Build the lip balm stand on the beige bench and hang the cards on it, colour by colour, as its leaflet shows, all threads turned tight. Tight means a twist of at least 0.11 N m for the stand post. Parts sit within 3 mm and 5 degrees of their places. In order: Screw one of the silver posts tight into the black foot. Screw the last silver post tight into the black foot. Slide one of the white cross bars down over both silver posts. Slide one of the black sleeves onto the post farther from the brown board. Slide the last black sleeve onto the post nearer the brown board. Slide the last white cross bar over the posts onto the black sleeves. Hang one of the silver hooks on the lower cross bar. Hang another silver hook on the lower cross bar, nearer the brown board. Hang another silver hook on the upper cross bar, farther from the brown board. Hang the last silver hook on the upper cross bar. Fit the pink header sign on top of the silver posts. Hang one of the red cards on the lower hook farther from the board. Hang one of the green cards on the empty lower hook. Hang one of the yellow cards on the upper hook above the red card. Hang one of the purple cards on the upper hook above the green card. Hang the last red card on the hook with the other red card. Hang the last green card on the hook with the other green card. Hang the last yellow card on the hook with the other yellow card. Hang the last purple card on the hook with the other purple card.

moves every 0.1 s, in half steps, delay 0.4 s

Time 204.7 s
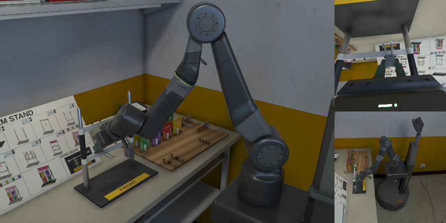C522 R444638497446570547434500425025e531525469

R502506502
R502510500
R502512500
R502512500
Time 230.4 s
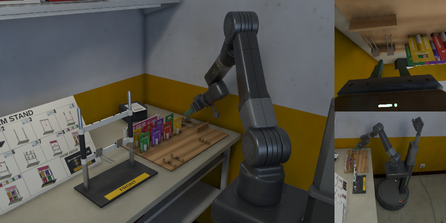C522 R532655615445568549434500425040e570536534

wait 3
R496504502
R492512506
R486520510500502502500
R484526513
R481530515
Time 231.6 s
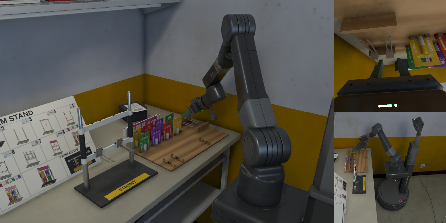C522 R529659618445567549433500426040e568539538

hold
R502498498
R500498498502500500460
hold
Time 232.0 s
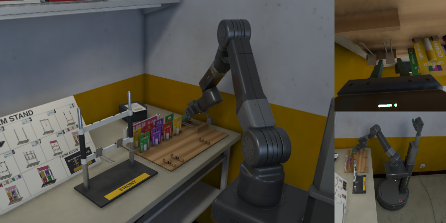C522 R526664620445567549433500425040e566544543

hold
hold
hold
hold
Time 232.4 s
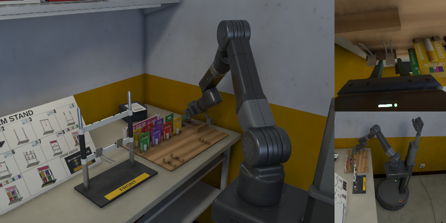C522 R526665621445567549433500426040e566544543

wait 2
R500488496
R500474496
R500456494
R498442488498500498500
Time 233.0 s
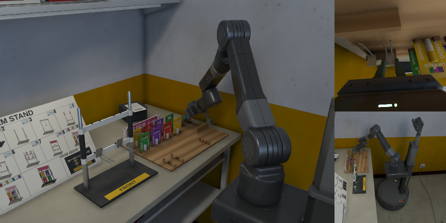C522 R526665621445567550433500425025e566544543

R493430468496498494500
R486426446494498492500
R480426431492498492500
R478430425492498490500
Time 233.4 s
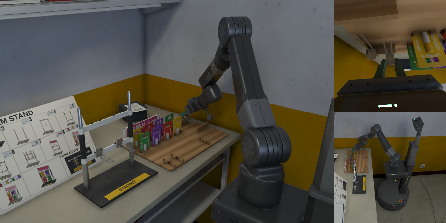C522 R526658620445567549433500425025e566541540

R475438421492498490500
R471446417492498492500
R467454413492498494500
R465458411494498494500
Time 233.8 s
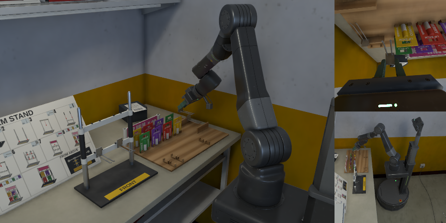C522 R522642608448573545435500424025e564529524

R463462409494498494500
R463464409492498494500
R463466409492498494500
R461470409494498496500
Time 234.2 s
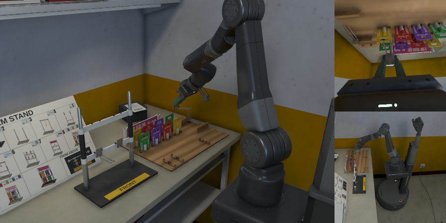C522 R516631590452578540436500423025e564520505

R461472409494500496500
R461472409492500496500
R457472409494498498500
R455474411494498498500
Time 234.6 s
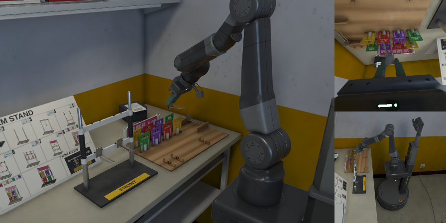C522 R508623570456582536437500423025e566515488

R453476410
R449478412
R447480416
R443480418500500502500
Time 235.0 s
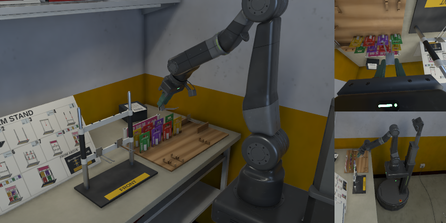C522 R498617550458585533437499422025e572512476

R439482420502502504500
R436484422504502506500
R432484424504500508500
R430486426506500508500
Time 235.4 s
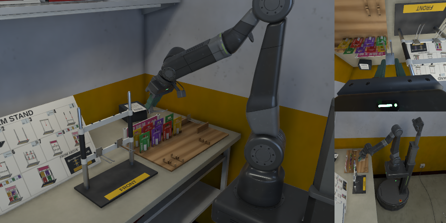C522 R487612531459585532437499422025e576512471

R426488430508502510500
R424490434510502512500
R426492438510502512500
R430492444510502512500
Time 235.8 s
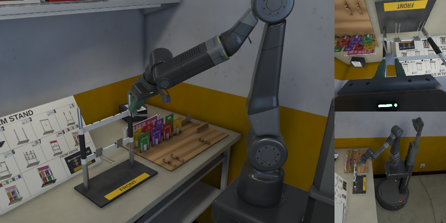C522 R473608514455582536436499423025e574512469

R441494456510502510500
R459496471508502506500
R477498483504500504500
R490498494
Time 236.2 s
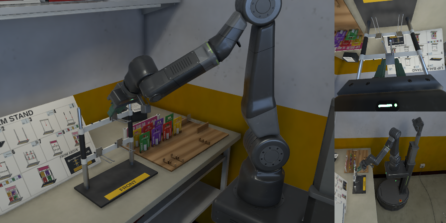C522 R457606499450575543435499424025e564513467

R498498500500500502500
hold
hold
hold
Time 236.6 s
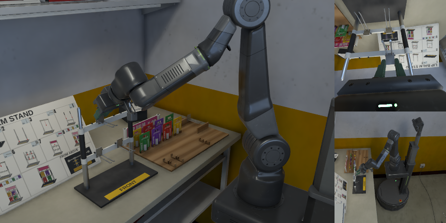C522 R448606493447571547434500425025e556515465

hold
hold
R504498504
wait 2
R502500500
hold
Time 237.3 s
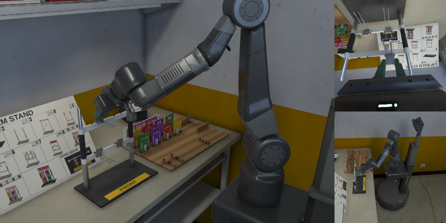C522 R448606493447571547434500425025e556515465

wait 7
R498502506502502502500
R492504510504502504500
R488506512
R488508512
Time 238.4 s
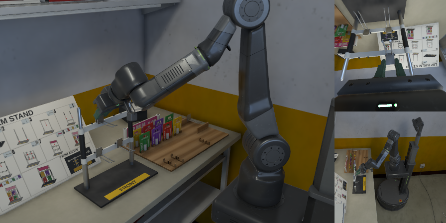C522 R448606493447571547434500425025e556515465

R490506512
R492502512
R494498508
R498498506
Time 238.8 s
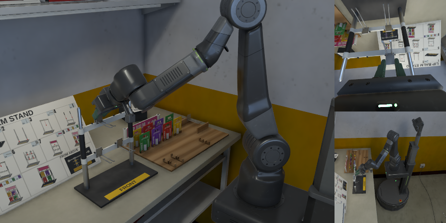C522 R447607495446569548433500426025e554516465

R500500502
R500502502
R500508502
R502512502
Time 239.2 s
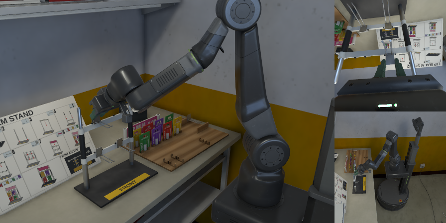C522 R444607497446569548433500426025e551516465

R502514502
R502514500
R502510500
R502508500
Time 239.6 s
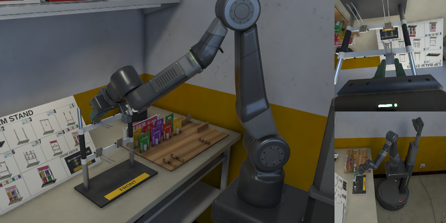C522 R444608497446569548433500426025e550516466

hold
hold
hold
R502500502500500500515
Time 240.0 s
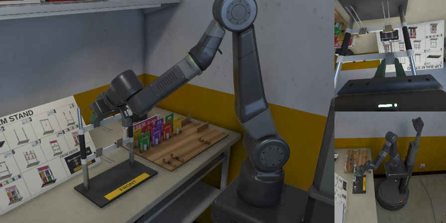C522 R444611497446569548433500426025e549517466

hold
hold
hold
hold
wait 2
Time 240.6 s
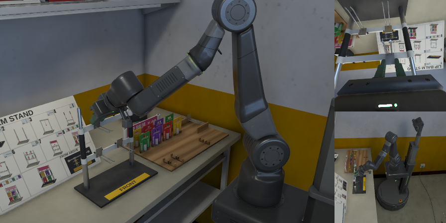C522 R444612497446569548433500425025e548517466

hold
R510490494
R518478487
R533466481
R546460485498500498500
R564464512492498496500
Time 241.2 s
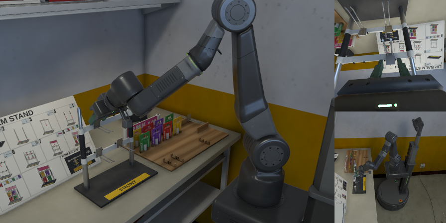C522 R444612497446569548433500425040e548517466

R575476540488496494500
R578490563486498492500
R576500572488498492500
R569508580490498494500
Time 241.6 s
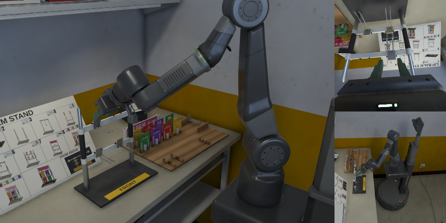C522 R451606494446569548433500426040e558514465

R565516584492500494500
R559524586496502494500
R555526588498502494500
R555530590498502496500
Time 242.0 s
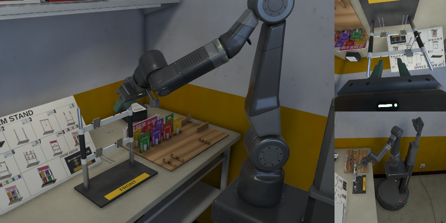C522 R467603506449576540435497424040e574512468

R555532590498502496500
R553532590498502496500
R549532592498502496500
R549534592500504496500
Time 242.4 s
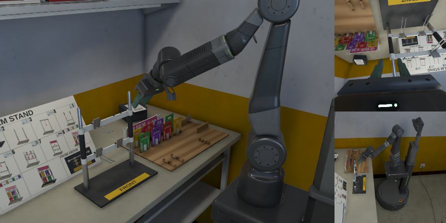C522 R480607525452580536435496424040e577511469

R551534592
R551536592
R551538592502502496500
R551538590
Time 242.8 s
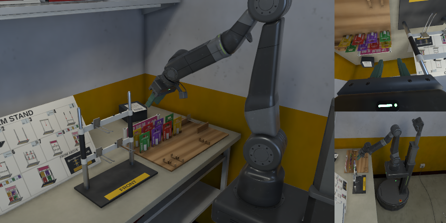C522 R491615544454582535435495424040e573512474

R551538588502502500500
R551538586504502502500
R553538584504502502500
R553540584506502502500
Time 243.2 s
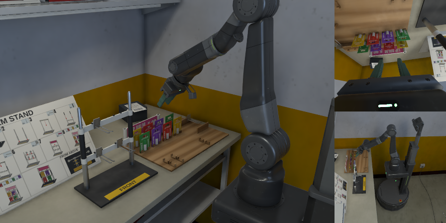C522 R502622565456582536433497425040e566514484

R553540584506500502500
R553540582508500504500
R553542580508500506500
R554542578508500506500
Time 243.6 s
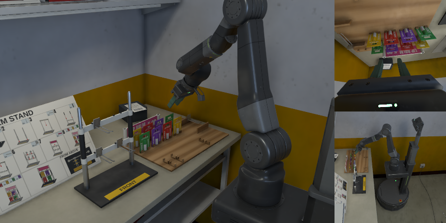C522 R513631584455581538433497426040e563518499

R556542578510498508500
R554542574512498508500
R552540568512500508500
R542532553510498508500
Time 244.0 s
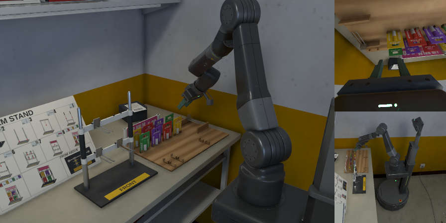C522 R525641603452577542433498426040e564525516

R533522539508498506500
R519512521504500504500
R508506508502500502500
hold
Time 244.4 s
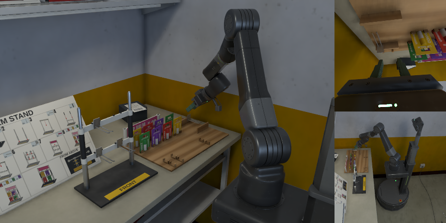C522 R537651620447571547433500426040e570535533

hold
hold
hold
hold
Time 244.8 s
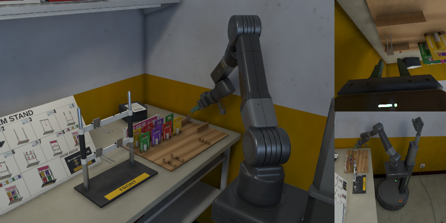C522 R541654626445568549434500425040e574539540

R498496494
hold
hold
hold
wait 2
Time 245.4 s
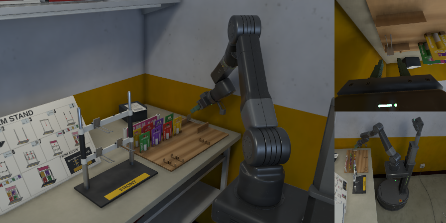C522 R541654626445567549434500425040e574539539

hold
R496504500
R492514504
R488524510500502500500
R484528513
R482528513
R484528511
R488520510
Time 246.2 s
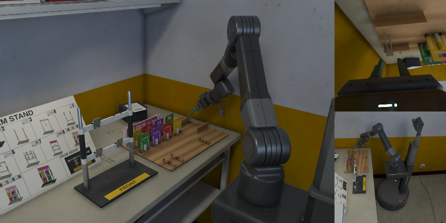C522 R540656626445568549434500425040e574540541

R490514506
R494506502
hold
hold
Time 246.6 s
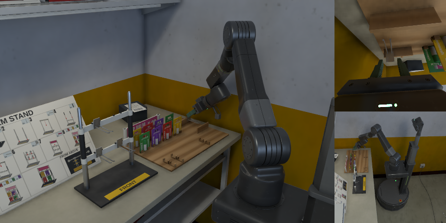C522 R536663630445568549433500425040e571546545

R502498498500500500460
hold
hold
hold
hold
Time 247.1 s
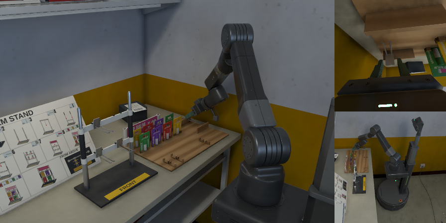C522 R535665631445568549433500425040e570548547

hold
hold
hold
R500486498
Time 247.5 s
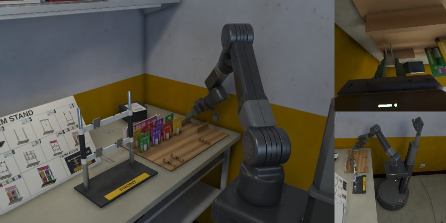C522 R535665631445568549433500425025e570548547

R500472498
R498456494
R494444488
R481434469498502496500
R468430449494504494500
R460430437494504492500
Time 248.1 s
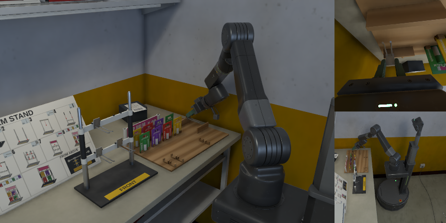C522 R535662631445568549433500425025e570546546

R458434433494504492500
R458438431494504494500
R458440429494504494500
R458444425494504494500
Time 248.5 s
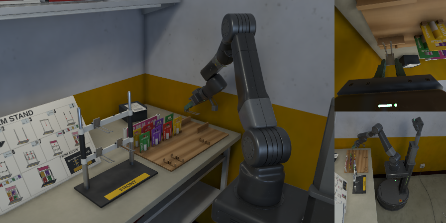C522 R531649625447570548432500426025e568536534

R459448419494502494500
R459454415496502496500
R461458413496500496500
R463462411
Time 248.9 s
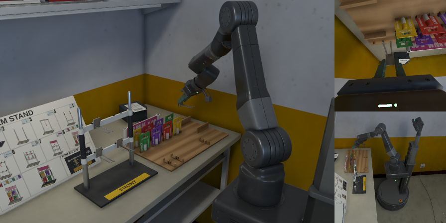C522 R522635610453575547430501429025e563525516

R463466409496500498500
R463470407
R463472405498498498500
R465474405
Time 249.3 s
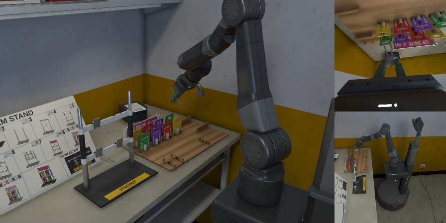C522 R513625591456578545429501429025e563518499

R465476405496498500500
R463478405
R463480405498498500500
R459482407500496502500
